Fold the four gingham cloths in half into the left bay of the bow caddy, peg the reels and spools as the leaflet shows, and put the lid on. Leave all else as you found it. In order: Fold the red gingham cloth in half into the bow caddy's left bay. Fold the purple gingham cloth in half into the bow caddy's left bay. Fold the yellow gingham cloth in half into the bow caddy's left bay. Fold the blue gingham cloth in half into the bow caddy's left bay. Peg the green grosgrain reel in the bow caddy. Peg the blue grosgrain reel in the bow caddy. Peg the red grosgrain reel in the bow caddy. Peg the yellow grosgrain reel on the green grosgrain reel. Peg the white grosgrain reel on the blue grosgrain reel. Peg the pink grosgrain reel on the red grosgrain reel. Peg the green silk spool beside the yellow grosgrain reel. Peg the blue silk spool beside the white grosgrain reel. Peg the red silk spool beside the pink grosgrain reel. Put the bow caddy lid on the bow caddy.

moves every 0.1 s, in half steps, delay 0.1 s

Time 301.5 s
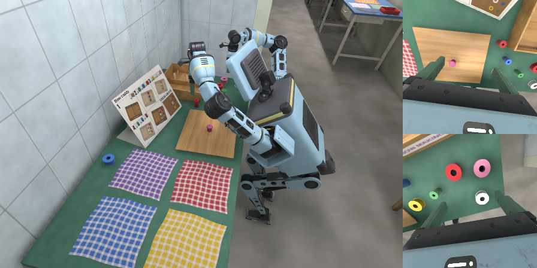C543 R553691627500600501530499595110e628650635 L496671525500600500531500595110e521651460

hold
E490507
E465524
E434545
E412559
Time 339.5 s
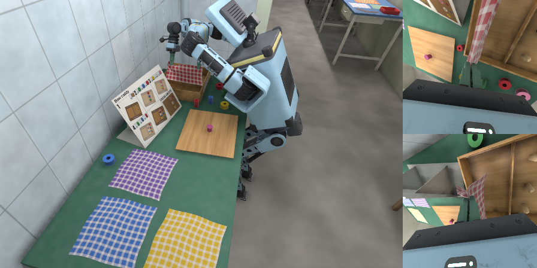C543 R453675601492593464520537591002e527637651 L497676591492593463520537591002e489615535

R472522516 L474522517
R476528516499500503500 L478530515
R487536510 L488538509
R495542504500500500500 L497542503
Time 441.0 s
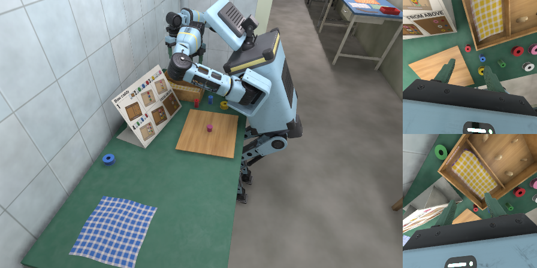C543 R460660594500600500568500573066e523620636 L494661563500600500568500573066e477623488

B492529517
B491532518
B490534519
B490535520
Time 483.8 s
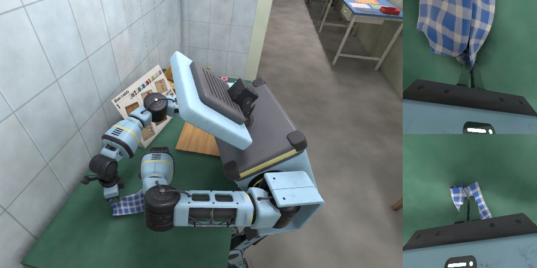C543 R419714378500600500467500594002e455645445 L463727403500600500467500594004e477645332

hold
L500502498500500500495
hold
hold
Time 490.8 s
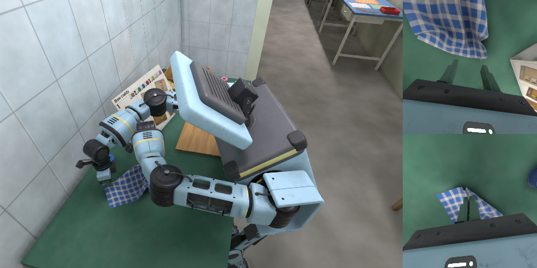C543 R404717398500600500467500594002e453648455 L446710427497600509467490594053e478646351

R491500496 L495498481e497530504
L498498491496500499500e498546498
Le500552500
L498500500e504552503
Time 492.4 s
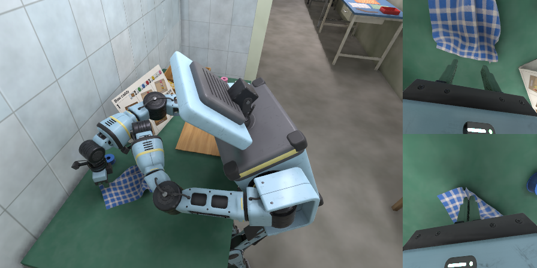C543 R402717397500600500467500594002e454649453 L445710422500600500467500594053e480669354

R500500500485500495500 L496516499500496500500
R500500500479500492500 L494520499500494500496
R500500502475500491500 L494526499500492498500
R498496500473500491500 L494528499500492500500
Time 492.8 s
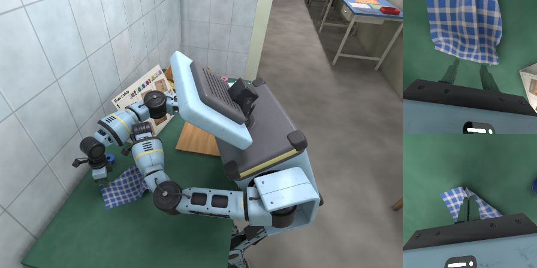C543 R402717397505599487467514594002e453651459 L444713422500600500464500593049e480669354

R500498500477500492500 L492528499500494500500
R500498500483500495500 L491524496500496500500
R500498500488500498500 L487520495500496500500
L484520497
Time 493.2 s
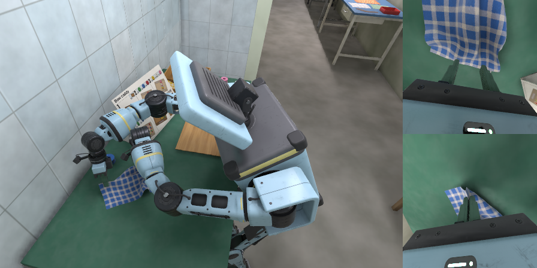C543 R402716397510595472468530590002e453654465 L442719421500600500460500591049e481672354

L484520497
L486520497
L490516498
L494514499
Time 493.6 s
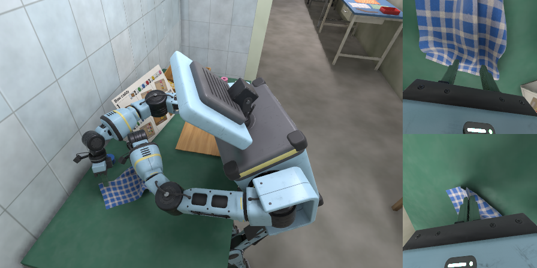C543 R402716397510595471468531590002e453654465 L439723421500600500459500591049e481673356

L498512500
L500512500
L500512498
L500512498
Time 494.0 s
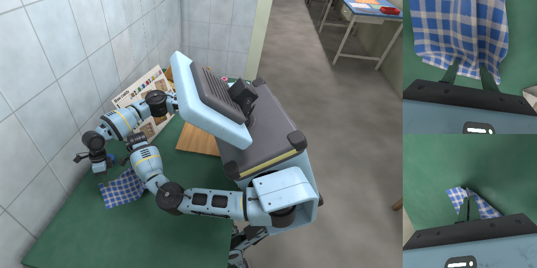C543 R402716397510595471468531590002e453654465 L438726421500600500459500591049e482674356

L500510500
L500508500500500500497
hold
hold
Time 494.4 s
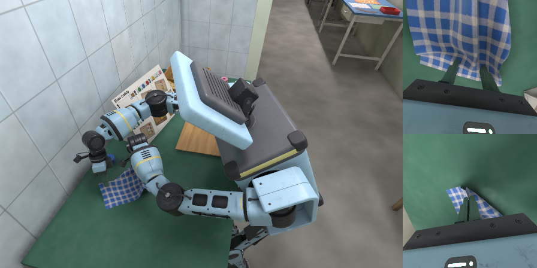C543 R402716397510595471468531590002e453654465 L438727421500600501459499591046e482674356

hold
hold
L500508500498500500496
L500506500498500500490
L500506498500500500496
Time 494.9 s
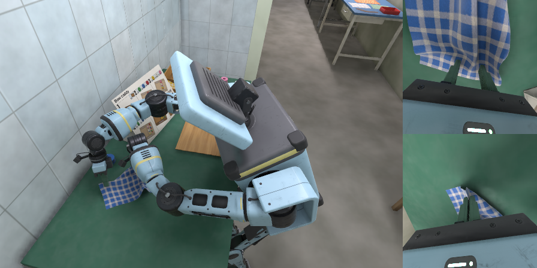C543 R402716397510595471468531590002e453654465 L438727421500600500459500591037e482674357

L501506496500500500497
hold
hold
hold
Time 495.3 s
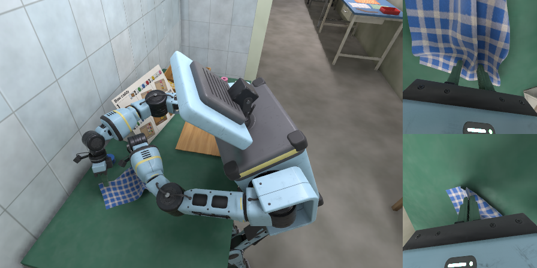C543 R402716397510595471468531590002e453654465 L438727421500600501459499591034e482675356

L500506498498500500497
hold
hold
L500506498500500500496
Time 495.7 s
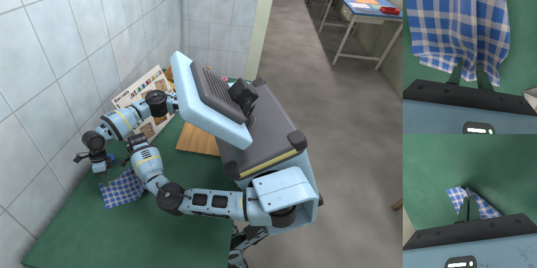C543 R402716397510595471468531590002e453654465 L438727421500600500459500591031e482674356

hold
hold
L500506498498500498496
hold
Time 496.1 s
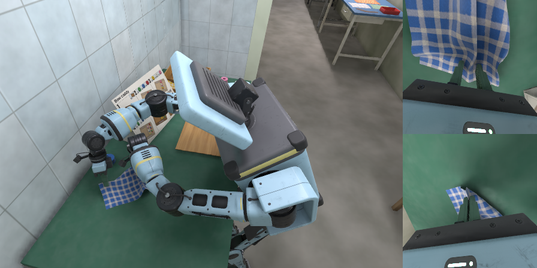C543 R402716397510595471468531590002e453654465 L438727421500600500459499591024e482674356

hold
L500506498500500500496
hold
hold
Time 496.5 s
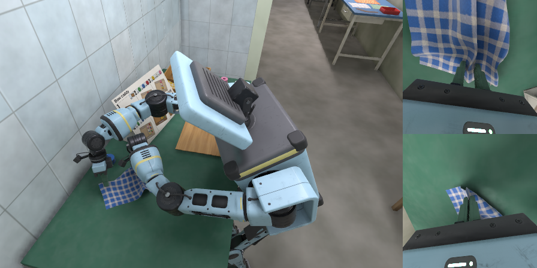C543 R402716397510595471468531590002e453654465 L438727421500600501459499591021e482675356

L500506498498500500496
hold
hold
L500506498500500500496
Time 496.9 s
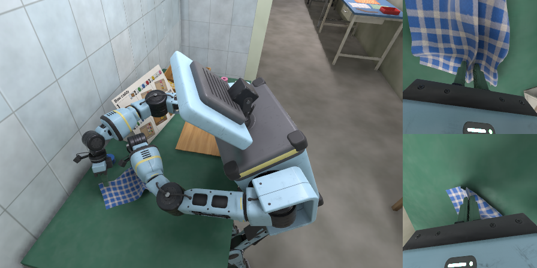C543 R402716397510595471468531590002e453654465 L438727421500600500459500591017e482674356

hold
hold
L498506498498500500496
hold
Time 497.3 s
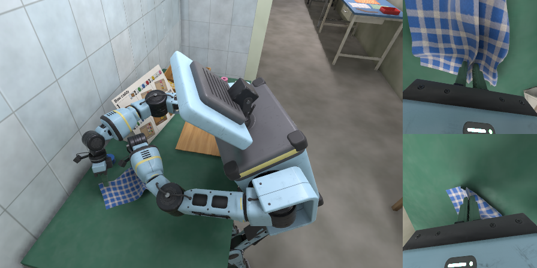C543 R402716397510595471468531590002e453654465 L438727421500600501459499591010e482674356

hold
L500506498500500500497
hold
L500506498498500500505
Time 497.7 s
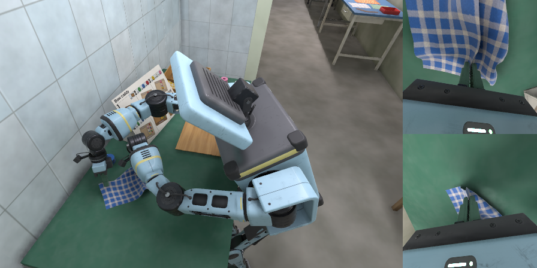C543 R402716397510595471468531590002e453654465 L438727421500600501459499591003e482675356

L500506498498500500503
hold
hold
hold
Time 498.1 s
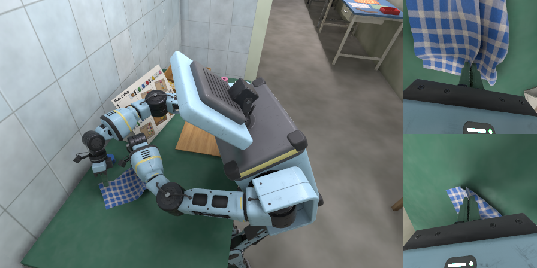C543 R402716397510595471468531590002e453654465 L438727421500600500459500591003e482674356

L500506500500500500495
hold
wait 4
R500498498 L501502496
R500496498 L501496494
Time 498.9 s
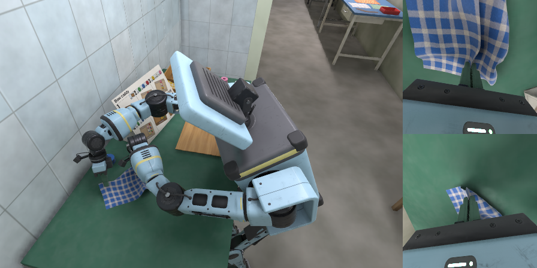C543 R402716397510595471468531590002e453654465 L438727421500600500460500591002e482675356

R503490496500498500500 L503490493500498500500
R503486494500496500500 L505482493500498500500
R503486494500496500500e499486494 L505478493
R503486494498496498500 L505476493
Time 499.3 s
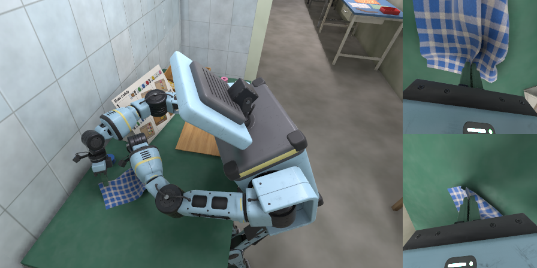C543 R402714396510595471467530589002e453652464 L439724419500600500459500591002e481674353

R503486494498496500500 L506476491500498500500e493486484
R505484493500496500500 L506476489
R508482491500496500500 L510472488498498498500
R510478488500496500500 L513468484496498497500
